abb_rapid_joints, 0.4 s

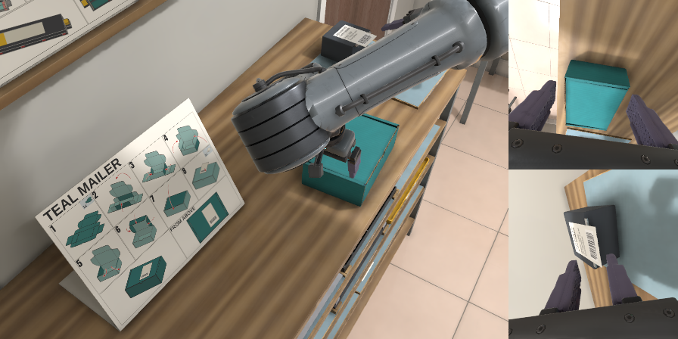R joints 39 65 -120 85 49 -21 -4, 418 -469 979, 85 -1 -53, -53 1 -85, 36. L joints 64 59 -109 123 -41 -21 51, 288 173 1050, 2 -35 -94, 100 5 0, 94. Torso joints 700. Base. Camera -25 941 1872, 38 -58 -72, -84 -55 -1
T_ROB_R: MoveAbsJ [39.2,65.2,-120.1,84.8,49.4,-20.8,-3.7], vmax, fine, tool0;
T_ROB_R: g_MoveTo 35.8;
T_ROB_L: MoveAbsJ [64.1,58.9,-109.4,122.9,-40.7,-21.4,51.4], vmax, fine, tool0;
T_ROB_L: g_MoveTo 93.8;
Set_torso [699.5];
Set_base [0.0,0.0,0.0];

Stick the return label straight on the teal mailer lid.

T_ROB_R: MoveAbsJ [40.7,60.9,-120.8,79.1,46.9,-21.6,0.4], vmax, fine, tool0;
T_ROB_L: MoveAbsJ [64.1,59.0,-109.4,122.9,-40.7,-21.3,51.4], vmax, fine, tool0;
Set_base [-0.1,0.0,0.0];
